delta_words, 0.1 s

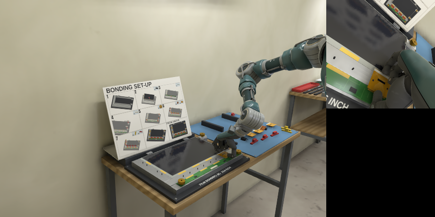R 267 538 1040, 1 100 1, -65 0 76, 21, tips 16 21 107, 17 71 108, 6 44 69, -10 41 62, -21 39 56. Base. Camera 565, 0 30 95, 100 -1 0

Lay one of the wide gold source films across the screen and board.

R right 0 close 2t500501500i500499500m500500501r500500500l501500501 B500500500
